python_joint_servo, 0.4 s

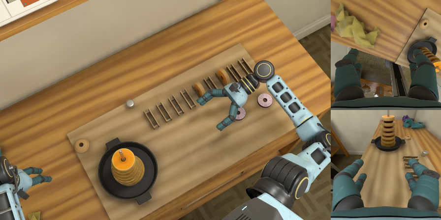R joints -25 46 34 97 120 -91 5, 366 -363 137, 29 88 -37, 95 -31 -1, 94, tips 19 -55 131, 19 55 131, -19 55 131, -19 -55 131. L joints 108 25 -98 54 -77 99 -61, 596 203 293, 0 0 -100, 0 -100 0, 112, tips 19 66 131, 19 -66 131, -19 -66 131, -19 66 131. Torso joints 734. Base. Camera 145 127 1408, 25 -29 -92, -78 -62 -2
right.servo_j([-0.437, 0.809, 0.590, 1.691, 2.087, -1.592, 0.094])
right.gripper.move(0.094)
right.move_thumb(0.019, -0.055, 0.131)
right.move_index(0.019, 0.055, 0.131)
right.move_middle(-0.019, 0.055, 0.131)
right.move_ring(-0.019, -0.055, 0.131)
left.servo_j([1.885, 0.429, -1.711, 0.935, -1.335, 1.734, -1.063])
left.gripper.move(0.112)
left.move_thumb(0.019, 0.066, 0.131)
left.move_index(0.019, -0.066, 0.131)
left.move_middle(-0.019, -0.066, 0.131)
left.move_ring(-0.019, 0.066, 0.131)
torso.move(0.734)
base.move(0.000, 0.000, 0.000)

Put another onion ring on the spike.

right.servo_j([-0.543, 0.841, 0.717, 1.491, 2.002, -1.700, -0.091])
right.gripper.move(0.095)
right.move_index(0.019, 0.056, 0.131)
right.move_ring(-0.019, -0.054, 0.131)
left.servo_j([1.884, 0.428, -1.711, 0.934, -1.336, 1.734, -1.063])
